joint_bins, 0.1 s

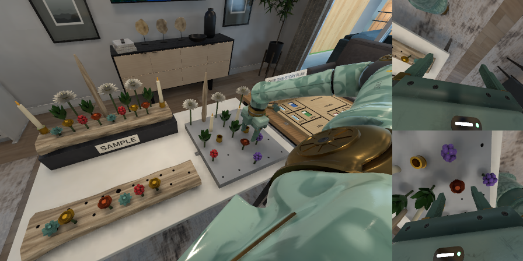R joints 41 98 -67 101 111 -70 -47, 296 -563 112, 0 1 -100, -94 33 1, 62. L joints 137 90 -118 122 144 -128 79, 326 424 309, 0 0 -100, 0 100 0, 110. Torso joints 399. Base. Head -43 44. Camera 105 -56 606, 52 -49 -70, -68 -73 0

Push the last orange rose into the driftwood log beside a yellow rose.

127 126 127 126 127 130 127 143 128 128 128 128 128 128 128 255 128 128 128 128 128 128
